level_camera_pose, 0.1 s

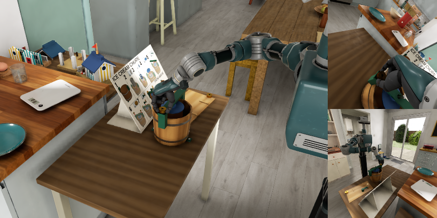R 6 692 1008, 0 100 0, -98 0 18, 11, tips 16 29 124, 17 66 125, 6 44 71, -10 40 63, -21 39 57. Base. Camera 890, 1 56 83, 100 -2 0
R502673502500600500402500518011t500500500i500500500m500500500r500500500l500500500 B500500500

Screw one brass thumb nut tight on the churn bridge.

R502673502500600500402500518000t503533486i504469486m500500497r500500497l501501499
